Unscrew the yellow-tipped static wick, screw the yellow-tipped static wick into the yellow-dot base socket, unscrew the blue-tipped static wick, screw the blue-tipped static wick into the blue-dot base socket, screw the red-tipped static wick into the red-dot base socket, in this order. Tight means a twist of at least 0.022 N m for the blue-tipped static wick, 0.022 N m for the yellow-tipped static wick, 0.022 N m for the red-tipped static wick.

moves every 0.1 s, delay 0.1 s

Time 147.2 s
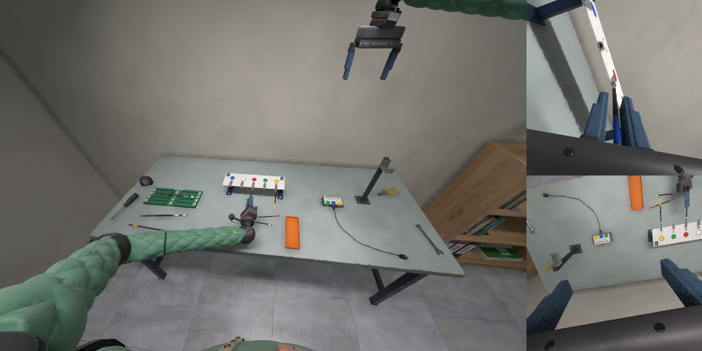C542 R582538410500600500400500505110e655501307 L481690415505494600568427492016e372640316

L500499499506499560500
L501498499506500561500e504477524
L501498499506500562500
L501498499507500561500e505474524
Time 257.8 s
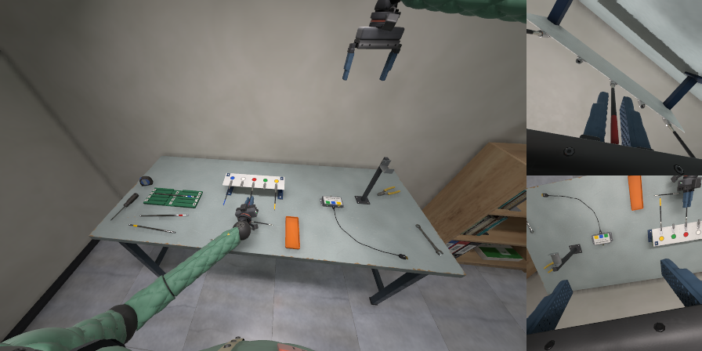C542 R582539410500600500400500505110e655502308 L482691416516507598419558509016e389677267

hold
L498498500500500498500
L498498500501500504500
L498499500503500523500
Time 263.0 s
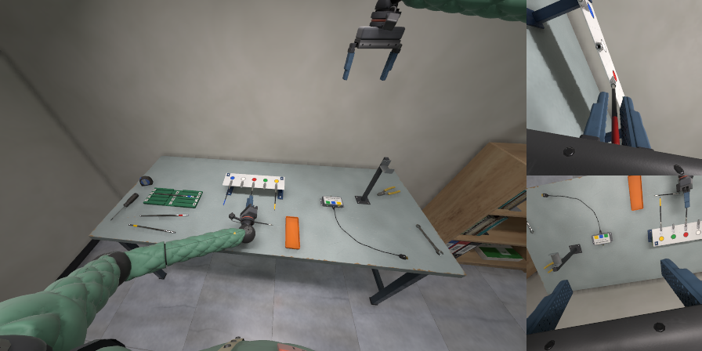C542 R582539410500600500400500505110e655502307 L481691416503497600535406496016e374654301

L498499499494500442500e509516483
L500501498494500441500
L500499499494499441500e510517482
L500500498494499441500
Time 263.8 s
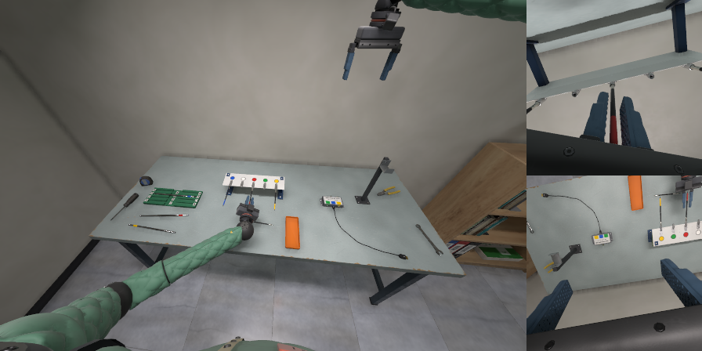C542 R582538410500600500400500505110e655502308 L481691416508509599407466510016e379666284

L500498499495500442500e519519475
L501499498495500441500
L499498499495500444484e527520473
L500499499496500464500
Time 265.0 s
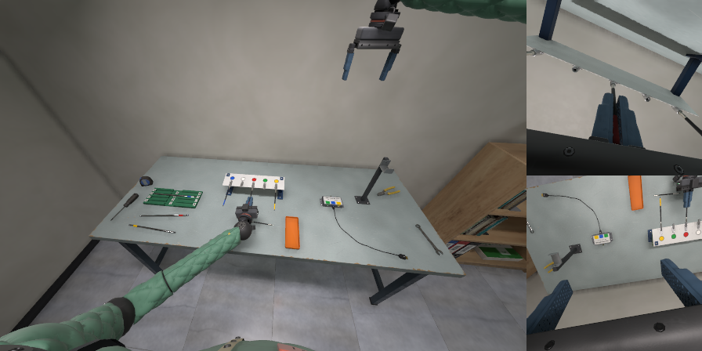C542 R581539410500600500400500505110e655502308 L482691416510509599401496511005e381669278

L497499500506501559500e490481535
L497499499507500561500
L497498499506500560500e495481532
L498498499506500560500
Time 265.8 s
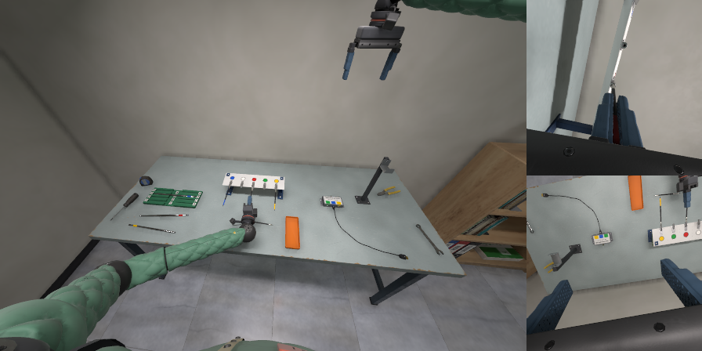C542 R581538410500600500400500505110e655501307 L481690416502498600516401498005e375655299

L499497499506501560500
L499498499506500559500e498480524
L499498499505500559500
L499498499505500559500
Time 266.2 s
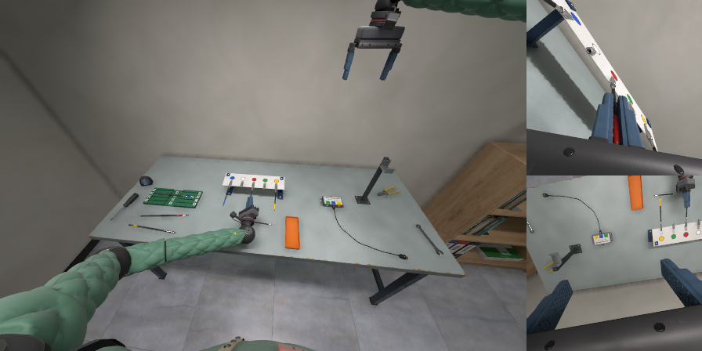C542 R581539410500600500400500505110e655502307 L481690416505492600579439491005e373649306

L500498499506500559500e498479523
L500498499505500559500
L500499499505500560500e498476524
L500499499506500560500
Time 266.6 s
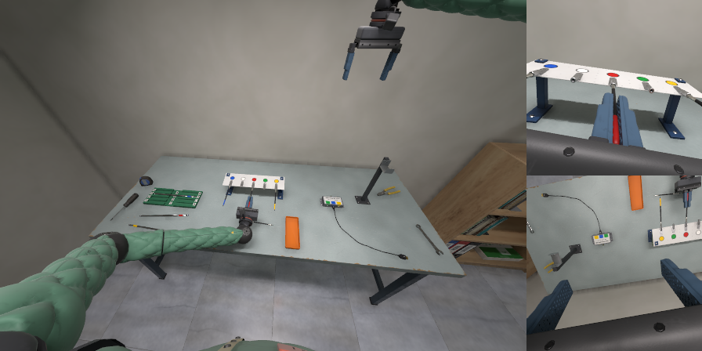C542 R582539410500600500400500505110e655501307 L482690416513491599598519489005e371640314

L500499499506500560500e501476524
L500500499506500560500
L500500499506500559500e504475524
L499500499506500559500
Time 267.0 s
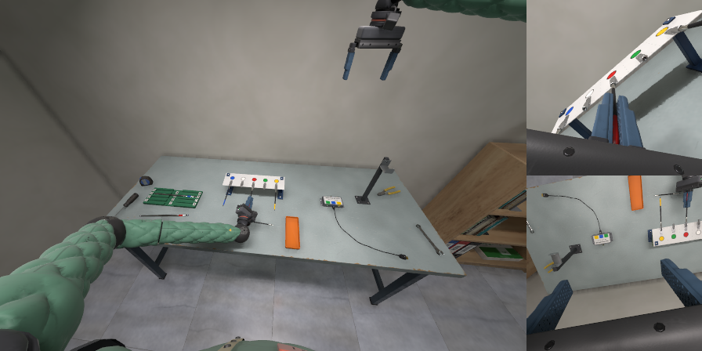C542 R582538409500600500400500505110e655501307 L482690416519496598539592496005e369627325

L499500499505500554511e508476524
L499500499504500535500
hold
L499499499500500502500
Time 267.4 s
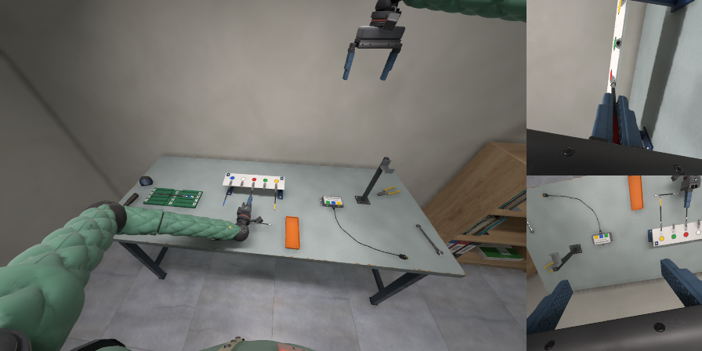C542 R582539409500600500400500505110e655501307 L482691416519501598488599502005e370620331

hold
hold
hold
hold
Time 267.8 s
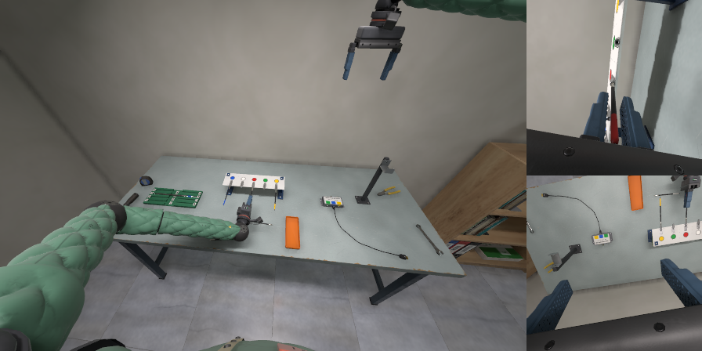C542 R582538410500600500400500505110e656501307 L482691416519501598488599501016e370620331

hold
hold
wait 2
L500498499498500477500
L499497499495500453500e501523484
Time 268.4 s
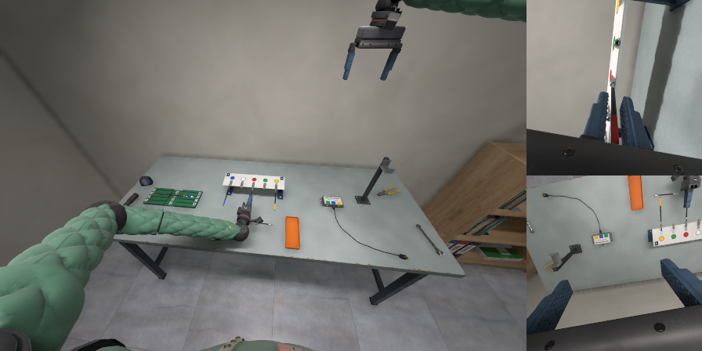C542 R582538409500600500400500505110e655502307 L482690416519500598499600500016e370622330

L498498499494500441500
L498496499495500440500e504527481
L499498498495500440500e507527482
L499497499494500440500
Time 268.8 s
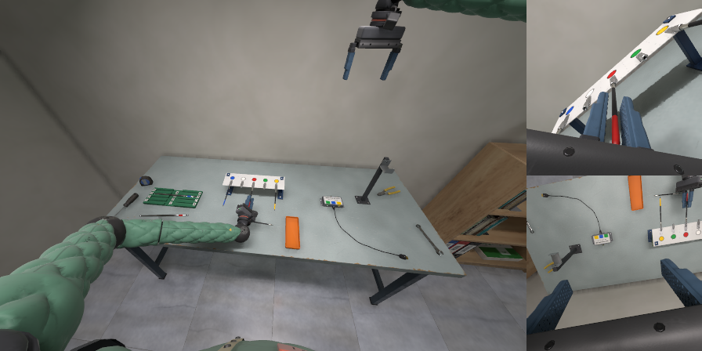C542 R582538409500600500400500505110e656502307 L482690416517494598574567492016e370633321

L498498499494500441500e508525482
L497499499494500441500
L498499499495500441500e511523484
L498499499494499440500
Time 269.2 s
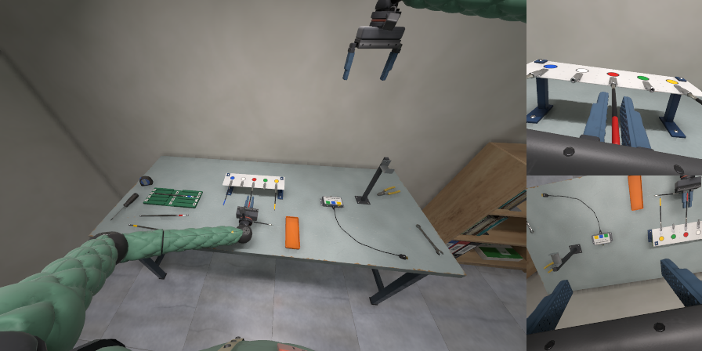C542 R582539410500600500400500505110e655502307 L482690416511492599599499489016e370640314

L498498499494499440500e511522484
L497499498494500440500
L498500499495500440500e510520483
L498501499494500440500
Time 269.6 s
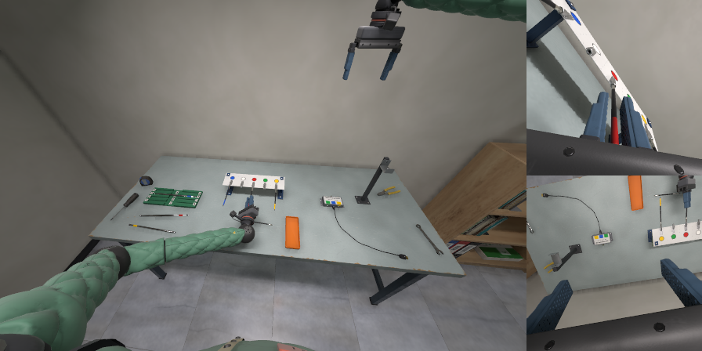C542 R582538410500600500400500505110e655502307 L481690416505495600564424493016e373649306

L499500499494500441500e510518482
L498500498494500441500
L499499499494500441500e509517481
L500500499494500441500
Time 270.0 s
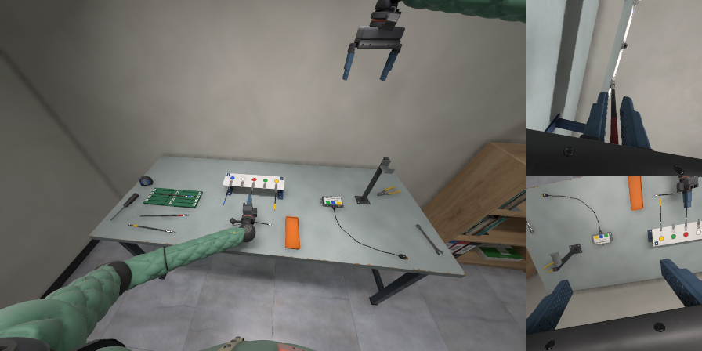C542 R582539410500600500400500505110e655502307 L481691416503502600474403503016e376658295

L500499499494500441500e510517481
L500500498494500441500
L500499499494500441500e512517478
L501500498494500440500e514517477
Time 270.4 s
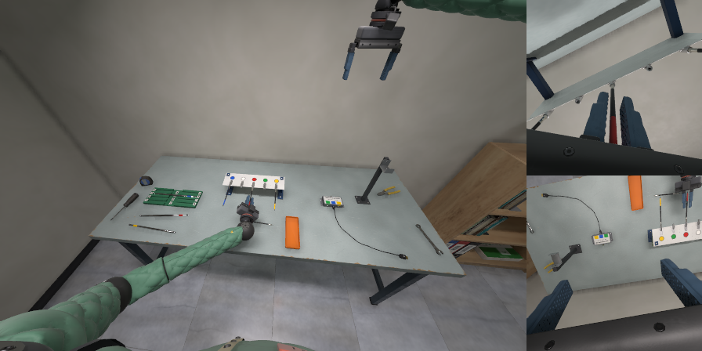C542 R582538410500600500400500505110e655502308 L481691416507507600416447509016e377664287

L500498499494500441500
L500499498494500441500e520520473
L501498499494500440500
L500498499494500444484e528521472
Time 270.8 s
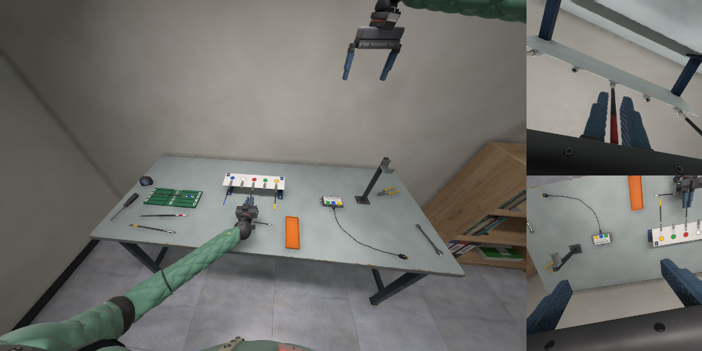C542 R582539410500600500400500505110e655502308 L482691416514508599408538510016e385673272

L500499498496500464500
L499498499499500486500
hold
L499499499501500504500
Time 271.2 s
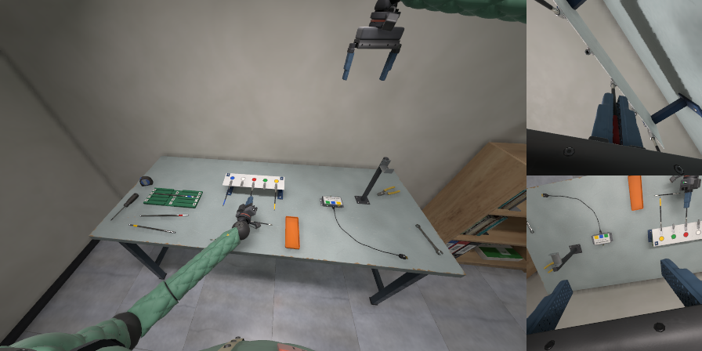C542 R582539410500600500400500505110e655502308 L482691416517507598426566508005e390677266

L498499499503500524500e489490521
L498499499505500545500
L497500499507500558500e479478539
L498499499507500559500
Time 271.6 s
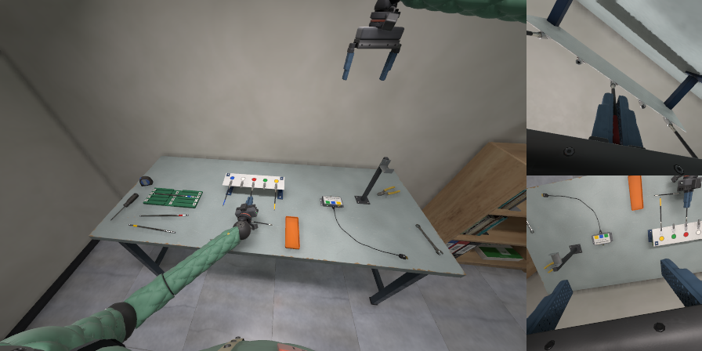C542 R581539410500600500400500505110e655502308 L482691416514509599405530510005e385673272

L497499499507500561500e487478537
L498499499507500560500
L497498499506501560500e493481534
L498498499506501559500
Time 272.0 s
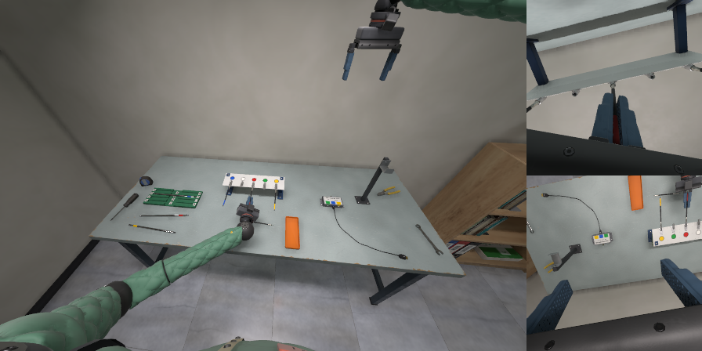C542 R581539410500600500400500505110e655502307 L481691416505507600422438508005e377663288

L498498499506501558500e496482530
L498498499507501560500
L498498499506501559500e498482528
L498497499506500559500
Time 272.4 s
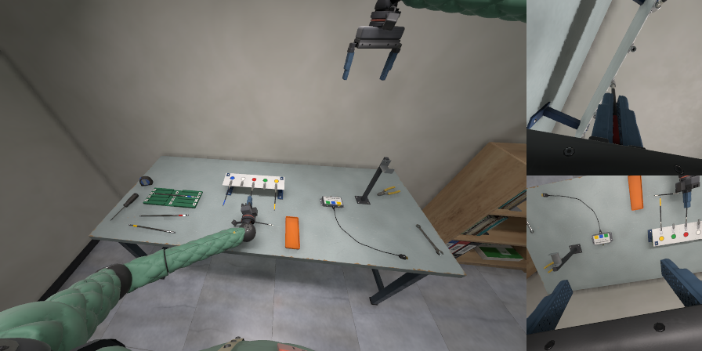C542 R581539410500600500400500505110e655501307 L481691416502500600494400500005e375657297

L498497499506501560500e498481527
L499498499506501559500
L499498499506500559500e498480525
L499498499505500559500
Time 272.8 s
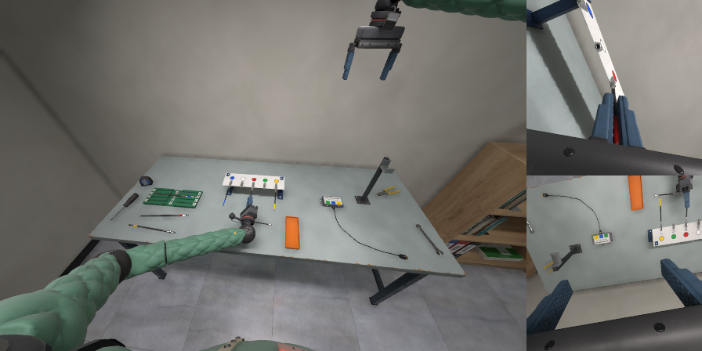C542 R581538410500600500400500505110e655501307 L481690416504493600571430492005e373649306

L499498499505500559500
L500498499506500558500e498479523
L500498499505500560500
L500499499505500560500e498476523
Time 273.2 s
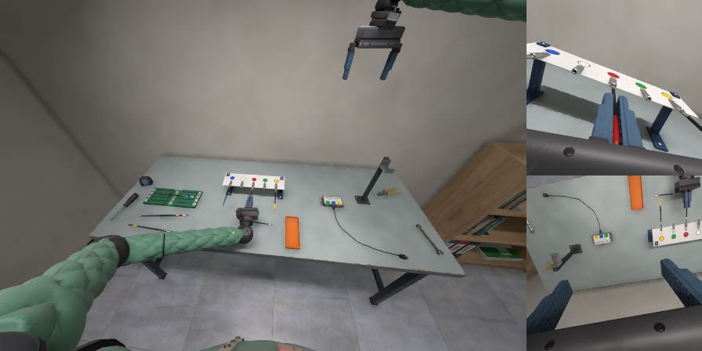C542 R582538410500600500400500505110e655501307 L482690416512491599599507489005e371640315

L500499499506500560500
L500499499505500559500e501476523
L500499499506499559500
L500499499506500560500e504474525
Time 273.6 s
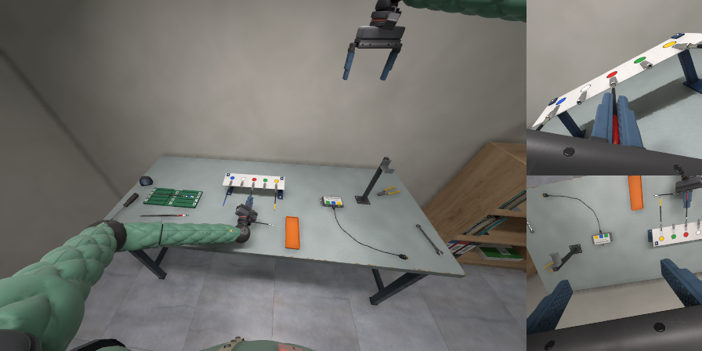C542 R582538409500600500400500505110e655502307 L482690416518495598559580494006e369630323

L500500499506500559500
L500500499506500555510e508476524
L500499499503500534500
L500499499501500514500
